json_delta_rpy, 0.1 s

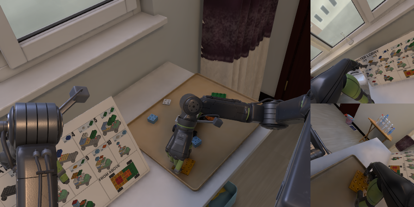R 405 -110 8, -1 0 -100, -7 100 0, 29, tips 15 16 108, 16 78 109, 7 43 70, -10 40 62, -21 39 56. L 532 249 366, 0 0 -100, -100 0 0, 96, tips 15 12 123, 21 -106 124, 4 -106 125, -13 -107 122, -28 -104 102. Base. Camera 116 385 835, 45 -59 -67, -84 -53 -9

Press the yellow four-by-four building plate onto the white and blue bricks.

{"right": {"position": {"x": 0.1, "y": 0.0, "z": 4.0}, "grip": 0.15, "middle": {"middle_x": 0.0, "middle_y": 0.0, "middle_z": -1.7}, "ring": {"ring_x": -0.1, "ring_y": 0.0, "ring_z": -1.5}, "little": {"little_x": -0.9, "little_y": 0.2, "little_z": -0.9}}}
